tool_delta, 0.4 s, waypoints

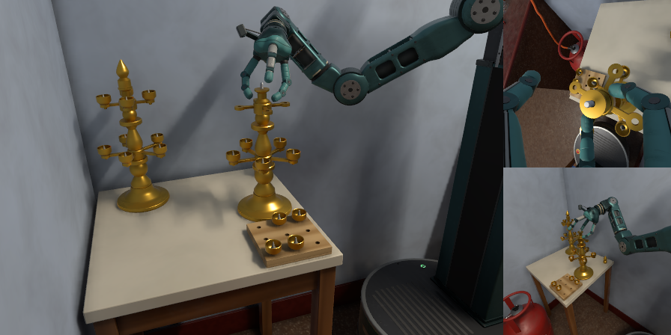R 26 213 916, -18 78 -60, -7 59 80, 82, tips 0 -78 153, 37 21 153, -24 14 153. Base. Camera 1252, -1 41 91, 100 3 0

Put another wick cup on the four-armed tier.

R502518464495505494499i499500500m500500500 B500500500
